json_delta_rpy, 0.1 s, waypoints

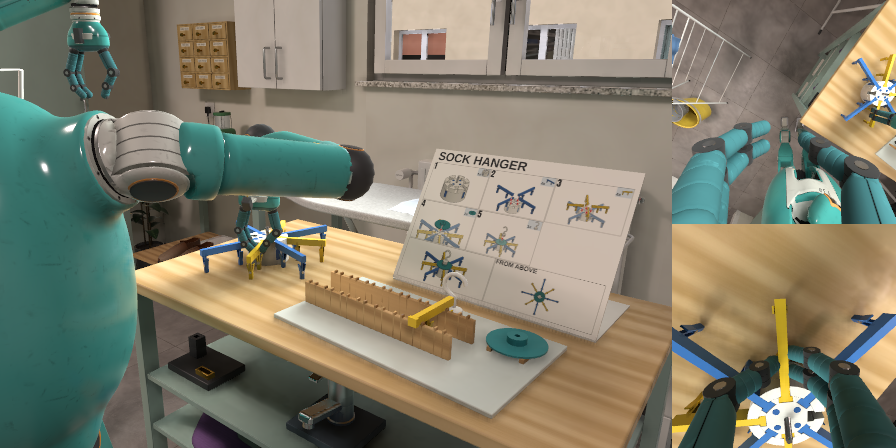R 447 -250 57, 1 7 -100, 1 100 7, 4, tips 0 -11 145, 12 10 146, -12 10 146. L 491 128 387, 0 0 -100, 0 -100 0, 30, tips 0 24 146, 12 -23 147, -12 -23 147. Base. Camera -675 -609 453, 95 15 -28, 16 -99 0

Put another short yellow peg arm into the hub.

{"right": {"position": {"x": -0.3, "y": 0.0, "z": -1.0}, "rotation": {"roll": 0.5, "pitch": 0.1, "yaw": 0.4}, "grip": 0.02, "thumb": {"thumb_x": 0.0, "thumb_y": -1.1, "thumb_z": 0.0}, "middle": {"middle_x": 0.0, "middle_y": 0.1, "middle_z": 0.0}}, "left": {"position": {"x": -0.8, "y": 0.9, "z": -1.0}, "rotation": {"roll": -0.3, "pitch": -0.4, "yaw": 0.0}, "grip": 0.23, "thumb": {"thumb_x": 0.0, "thumb_y": -0.4, "thumb_z": 0.4}, "index": {"index_x": 0.0, "index_y": 0.1, "index_z": 0.1}, "middle": {"middle_x": 0.0, "middle_y": 0.1, "middle_z": 0.1}}, "base": {"forward": -0.5, "left": -0.1, "turn_left": 0.0}}
